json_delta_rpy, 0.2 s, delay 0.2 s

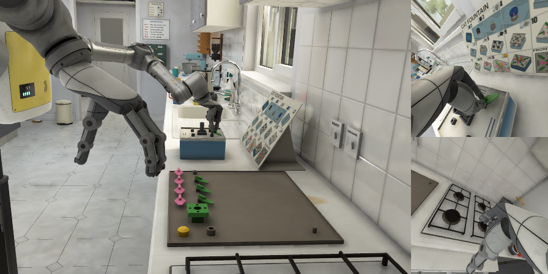R 548 -526 302, 0 0 -100, 98 -18 0, 104, tips 9 -10 133, 25 112 135, 6 113 135, -11 113 131. L 648 454 124, 1 6 -100, -52 -85 -6, 0, tips 17 -40 134, 18 -59 136, 7 -49 68, -11 -47 60. Base. Camera 712 -1043 479, -6 97 -25, 100 7 3

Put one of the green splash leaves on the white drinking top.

{"right": {"position": {"x": -0.5, "y": 0.3, "z": 0.3}}, "left": {"position": {"x": -1.1, "y": 0.2, "z": -4.9}, "rotation": {"roll": 0.0, "pitch": -2.4, "yaw": 0.2}}}
